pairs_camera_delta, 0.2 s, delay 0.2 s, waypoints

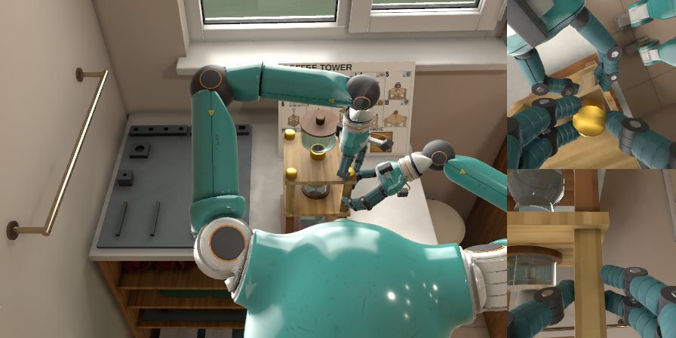R 235 68 1231, -82 42 38, 7 74 -67, 15, tips 0 -19 144, 12 14 146, -12 13 146. L 225 4 1163, 4 67 74, -50 65 -57, 18, tips 0 19 144, 12 -16 146, -12 -16 146. Base. Camera 1971, -4 -68 -74

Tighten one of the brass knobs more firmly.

R: position x=+0 y=+0 z=-1 rotation rx=+0.2 ry=-0.1 rz=-0.2 grip=-14 thumb thumb_x=+0 thumb_y=+28 thumb_z=-14 index index_x=+0 index_y=-29 index_z=-17 middle middle_x=+0 middle_y=-23 middle_z=-11 | L: position x=-1 y=+0 z=-1 rotation rx=+0.1 ry=+6.3 rz=+6.7 grip=-15 thumb thumb_x=+0 thumb_y=-22 thumb_z=-10 index index_x=+0 index_y=+19 index_z=-8 middle middle_x=+0 middle_y=+20 middle_z=-8 | base forward=+0 left=+0 turn_left=+0.0
